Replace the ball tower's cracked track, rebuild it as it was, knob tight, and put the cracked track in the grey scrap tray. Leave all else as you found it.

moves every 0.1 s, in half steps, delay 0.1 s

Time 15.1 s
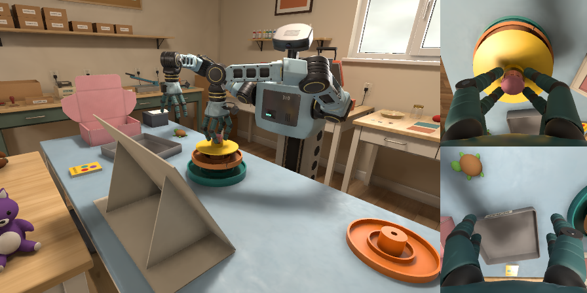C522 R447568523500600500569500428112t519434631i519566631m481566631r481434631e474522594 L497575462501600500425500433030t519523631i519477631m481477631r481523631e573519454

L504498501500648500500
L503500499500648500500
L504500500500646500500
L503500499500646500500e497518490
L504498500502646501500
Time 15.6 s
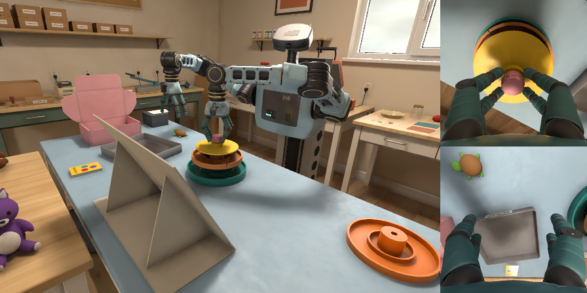C522 R446568523500600500569500428112t519434631i519566631m481566631r481434631e474522594 L497575462500600500403500526030t519523631i519477631m481477631r481523631e573523452

L502498501502648501500
L502500501502648501500
L502500501500648500500
L504500500500646500500
L504498500499646502500
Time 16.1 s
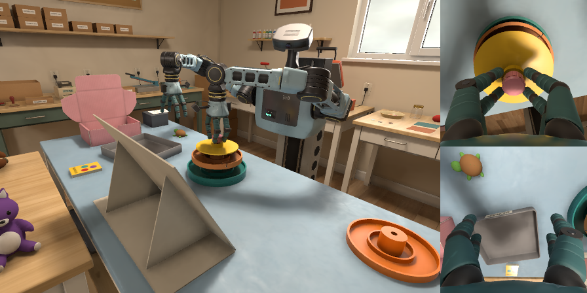C522 R447568523500600500569500428112t519434631i519566631m481566631r481434631e474522594 L497575462500600500468500595030t519523631i519477631m481477631r481523631e573527450

L504498500502646501500e498514495
L502498501502648501500
L502500501500648500500t500495500i500505500m500504500r500496500
L502500501500648500500
L503500499500640500500t500495500i500505500m500504501r500496500
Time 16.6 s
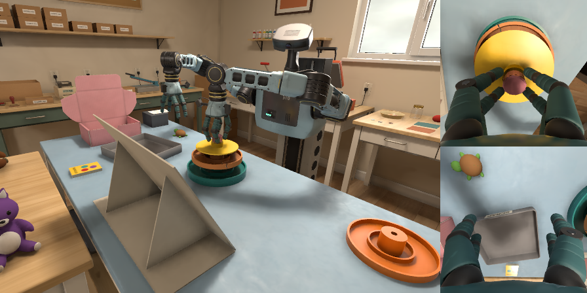C522 R447568523500600500569500428112t519434631i519566631m481566631r481434631e474522594 L497575462500600500561500579028t519522631i519477631m481477631r481522631e572529448

L503498499500602500500t500495500i500505500m500504501r500496500
L504500500500552500500t500495500i500505500m500504500r500496500
L504498500500480500500t500500499i500505500m500505500r500496500
L504498500500420500500t500501500i500505500m500505500r500501500e500490504
L503498499500378500500i500501500m500505500r500501500
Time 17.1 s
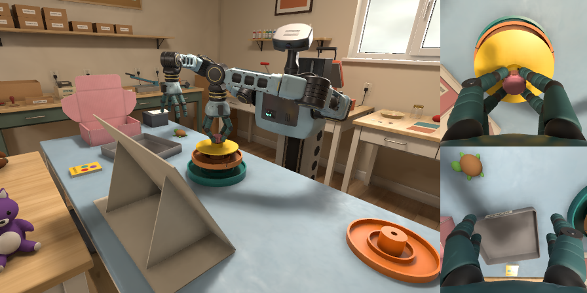C522 R447568523500600500569500428112t519434631i519566631m481566631r481434631e474522594 L497575462500600500593500537014t519516631i519485631m481484631r481517631e572531448

L502498501500358500500m500505500
L502498501500350500500t500498499i500502499m500502499r500498499
L504498501499348502500t500494498i500508497m500507497r500492498
L504498501499346502500t500492497i500513495m500512495r500488496e502482507
L504498501499346502500t500491497i500513495m500514494r500487496
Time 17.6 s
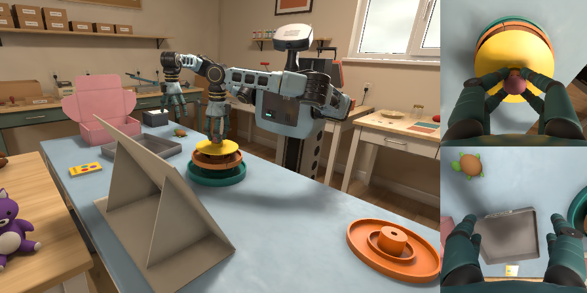C522 R447568523500600500569500428112t519434631i519566631m481566631r481434631e474522594 L497575461500600500535500594012t519516631i519488631m481486631r481517631e572529449

L502498501500346500500i500511495
L502498501500346500500m500514494r500489496
L502498501500346500500e500480513
L502498501499346502500
L502498501499346502500
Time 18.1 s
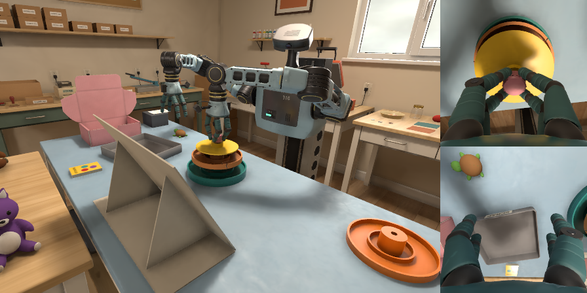C522 R447568523500600500569500428112t519434631i519566631m481566631r481434631e474522594 L497575461500600500438500578008t519514630i519490630m481487631r481515630e573525450

L500498500500346500500
L500498500500346500500
L500498500500346500500
L500498500498348499500e497478520
L500498500498348499500
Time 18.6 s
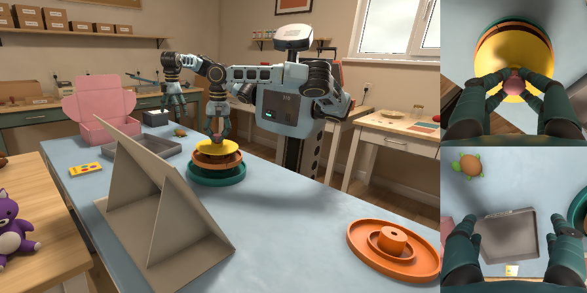C522 R447568523500600500569500428112t519434631i519566631m481566631r481434631e474522594 L498575462500600500401500487008t519514630i519489630m481486631r481514630e574522452

L500498500498346499500
L498498499499346502500
L499498497499346502500
L499498497500346500500e497478525
L501498498500346500500
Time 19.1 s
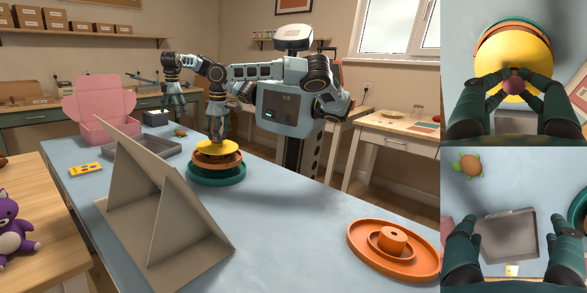C522 R447568523500600500569500428112t519434631i519566631m481566631r481434631e474522594 L497575462500600500459500409009t519514630i519489630m481486631r481514630e574517456

L501498498500346500500
L501498498500346500500
L501498498500346500500
L501498496500346500500
L501498496498354499500
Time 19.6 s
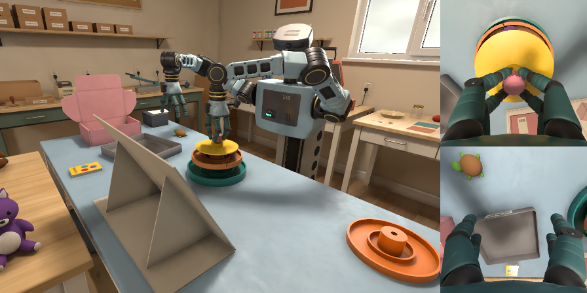C522 R447568523500600500569500428112t519434631i519566631m481566631r481434631e474522594 L497575462500600501557500418009t519514630i519489630m481487631r481514630e574513460

L501498496498392499500
hold
hold
hold
hold
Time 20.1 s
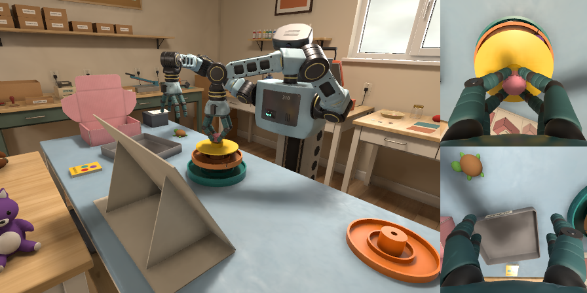C522 R447568523500600500569500428112t519434631i519566631m481566631r481434631e474522594 L497574462501600500596499471009t519514630i519489630m481487631r481514630e573510464

hold
Lt499496498i500508497m500511495r500493497
L503498497500502500500t500499499i500503499m500504498r500498499
L503498497500506500500t500501500i500499500m500499500r500501500
L503498497500514500500t500503500i500497500m500496500r500503500
L503498497500552500500t500504500i500495500m500495500r500504500
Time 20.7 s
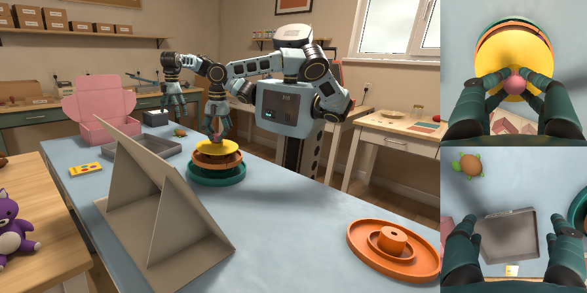C522 R446568523500600500569500428112t519434631i519566631m481566631r481434631e474522594 L497574462501600500596499471011t519516630i519488630m481486631r481516631e573510464

L503500497500594500500t499508500i500489500m500490500r500508500
L503500499502628501500t499506500i500488500m500492500r500506500
L503500499502644501500i500491500m500495500e500520478
L504498501502650501500i500497500
L504498501500650500500t500500501
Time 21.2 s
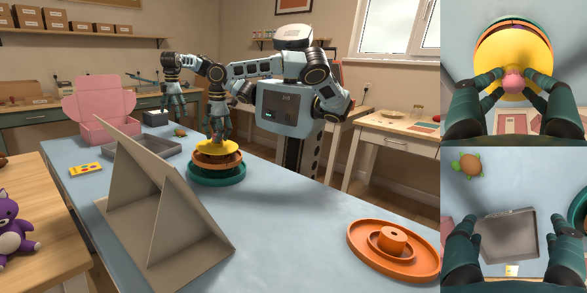C522 R446568523500600500569500428112t519434631i519566631m481566631r481434631e474522594 L497574461501600500548500412032t518524630i519475631m481477631r481523631e573513460

L504498501500652500500i500502500
L503498499500652500500
L503500499500652500500
L502500501502652501500i500500501
L504500501502652501500
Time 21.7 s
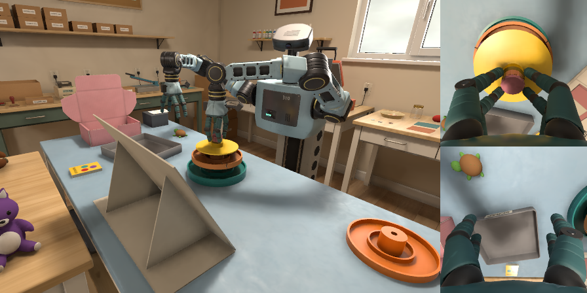C522 R446568523500600500569500428112t519434631i519566631m481566631r481434631e474522594 L497574461501600500460500408030t518523631i519477630m481477631r481523631e573517456

L504500501502652501500
L504498500499652502500e499518487
L503498499499652502500
L503498499499652502500
L502500501500652500500
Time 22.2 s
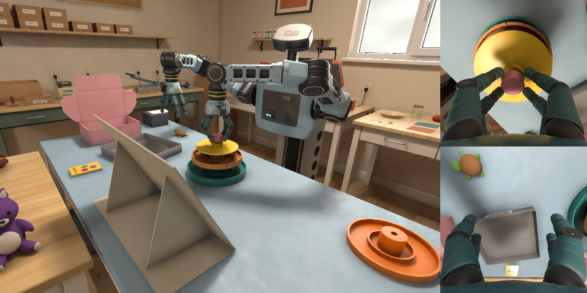C522 R446568523500600500569500428112t519434631i519566631m481566631r481434631e474522594 L497574461500600500401500486030t518523631i519477631m481477631r481523631e573521453

L504500501500652500500
L504500501500652500500
L504498500502652501500e497516490
L503498499500652500500
L503498499500654500500
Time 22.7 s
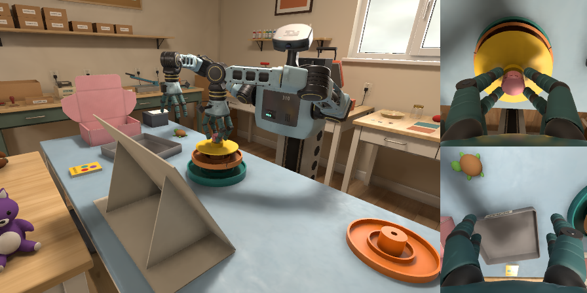C522 R446568523500600500569500428112t519434631i519566631m481566631r481434631e474522594 L497574462500600500436500577030t518523631i519477631m481477631r481523631e573525450

L503500499500654500500
L504500500502652501500
L504500500502652501500
L504500501500652500500
L502498501500652500500t500494500i500506500m500505501r500496501
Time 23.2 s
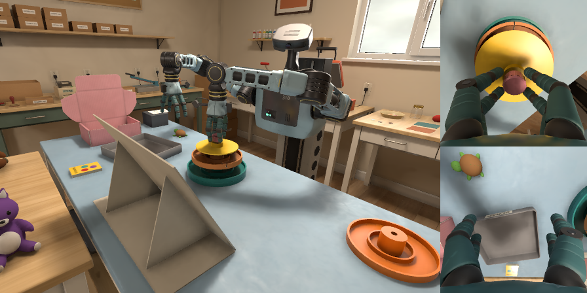C522 R446568523500600500569500428112t519434631i519566631m481566631r481434631e474522594 L497574461500600500532500595030t518523631i519477631m481477631r481523631e573528449

L502498501500652500500m500505501e494512500
L502498501500646500500t500494500i500506500m500505500
L503500499500608500500t500494500i500506500m500506500r500495500
L504500500500556500500t500499500i500506500m500506500r500494500
L504500500500482500500t500501500i500506500m500506500r500494500
